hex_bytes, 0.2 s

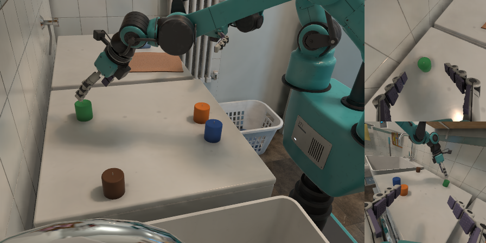R 76 359 1040, -48 24 -85, -87 1 49, 116. L -237 422 804, -54 79 30, 47 -1 88, 98. Camera 534, 3 54 84, 100 -5 0

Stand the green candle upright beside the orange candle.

8008008008008008000007EE7E9892800800800279
